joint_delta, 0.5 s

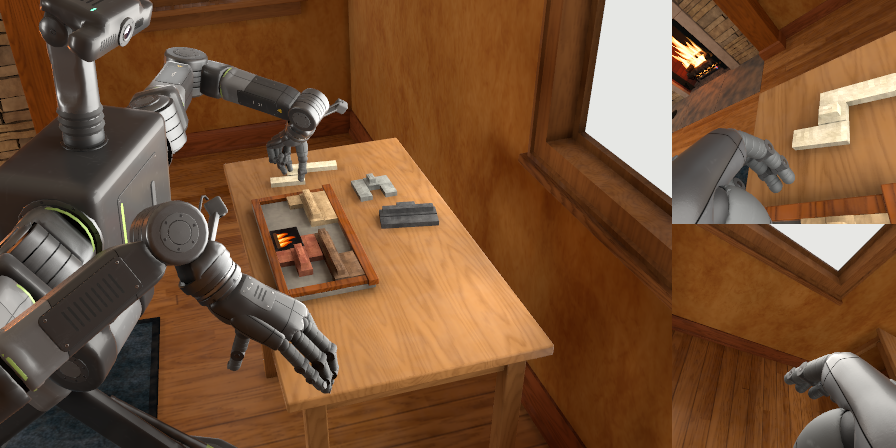R joints 134 79 -101 133 -97 83 -126, 408 -296 296, 0 -1 -100, 100 0 0, 96, tips 15 -12 123, 21 106 124, 4 106 125, -13 107 122, -28 104 102. L joints 106 103 -112 118 -115 112 -29, 230 563 92, 1 -2 -100, 73 -68 1, 42, tips 15 -18 124, 23 -75 125, 6 -75 126, -10 -40 66, -22 -39 60. Torso joints 244. Base. Camera 602 -919 910, -15 83 -54, 99 15 -4

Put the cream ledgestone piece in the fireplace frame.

R498499499499498499500500 L451638543399312231035501t500500500i500500500m500500500r500500500l500500500 B500500500
